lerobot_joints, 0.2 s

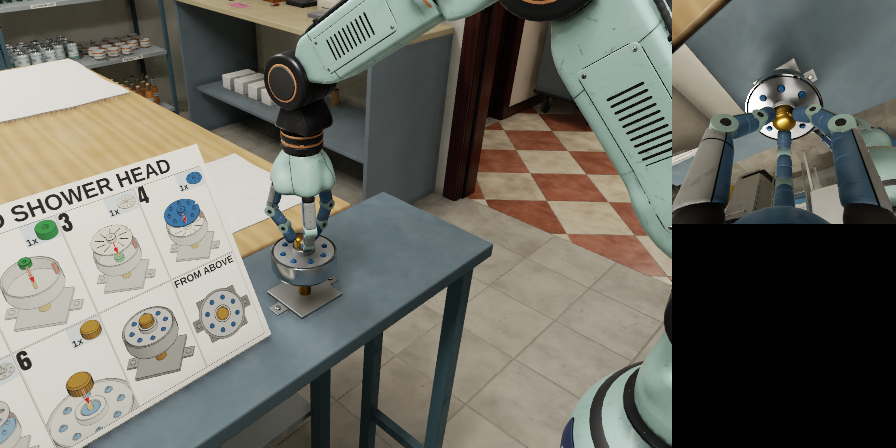R joints 32 26 93 5 54 157, 437 -277 115, 1 0 -100, -98 21 -1, 23, tips 0 -19 146, 17 10 146, -17 10 147. Torso joints 278. Base. Camera 351 447 590, 4 -85 -53, -100 -6 1
{"j1.pos": 32.1, "j2.pos": 26.2, "j3.pos": 93.1, "j4.pos": 5.1, "j5.pos": 53.8, "j6.pos": 157.5, "grip.pos": 16, "thumb_x.pos": 0.0, "thumb_y.pos": -19.2, "thumb_z.pos": 146.4, "index_x.pos": 17.4, "index_y.pos": 9.7, "index_z.pos": 146.3, "middle_x.pos": -16.7, "middle_y.pos": 10.1, "middle_z.pos": 146.5, "t1.pos": 278.0, "forward.pos": 0.0, "left.pos": 0.0, "turn_left.pos": 0.0}

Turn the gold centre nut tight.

{"j1.pos": 32.1, "j2.pos": 26.1, "j3.pos": 93.0, "j4.pos": 5.0, "j5.pos": 54.0, "j6.pos": 167.1, "grip.pos": 20, "thumb_x.pos": 0.0, "thumb_y.pos": -23.2, "thumb_z.pos": 146.4, "index_x.pos": 20.4, "index_y.pos": 11.7, "index_z.pos": 146.3, "middle_x.pos": -19.7, "middle_y.pos": 12.1, "middle_z.pos": 146.5, "t1.pos": 278.0, "forward.pos": 0.0, "left.pos": 0.0, "turn_left.pos": 0.0}
